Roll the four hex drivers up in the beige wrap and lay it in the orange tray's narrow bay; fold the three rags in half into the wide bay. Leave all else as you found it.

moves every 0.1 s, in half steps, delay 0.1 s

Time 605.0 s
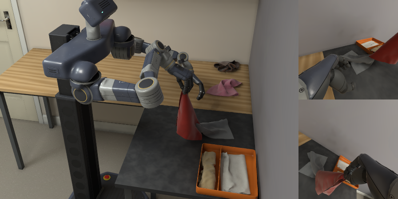C532 R540699586513599496595486471000t514539625i521550626m504550626r487547621l472549610e498661518 L558749651475576440409503541050t515486625i521421625m504421625r488420622l472418609e476701723

hold
hold
hold
hold
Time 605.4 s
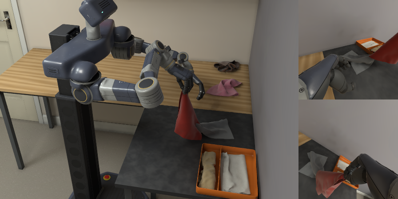C532 R540699586513599496595486471000t514539625i521550626m504550626r487547621l472549610e498661518 L558749651475576440409503541050t515486625i521421625m504421625r488420622l472418610e476701723

hold
hold
hold
hold
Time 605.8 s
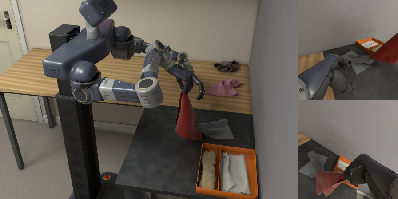C532 R540699586513599496595486471000t514539625i521550626m504550626r487547621l472549610e498661518 L558749651475576440409503541050t515486625i521421625m504421625r488420622l472418609e476701723

hold
hold
hold
hold
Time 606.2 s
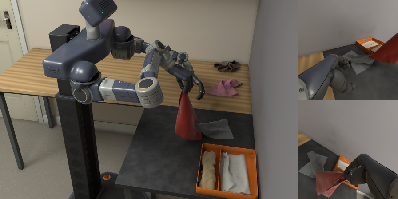C532 R540699586513599496595486471000t514539625i521550626m504550626r487547621l472549610e498661518 L558749651475576440409503541050t515486625i521421625m504421625r488420622l472418609e476701723

hold
hold
hold
hold
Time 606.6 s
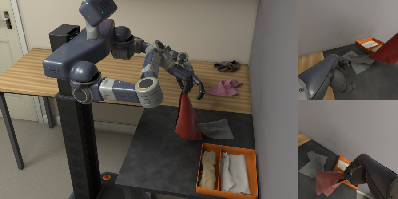C532 R540699586513599496595486471000t514539625i521550626m504550626r487547621l472549610e498661518 L558749651475576440409503541050t515486625i521421625m504421625r488420622l472418609e476701723

hold
hold
hold
hold
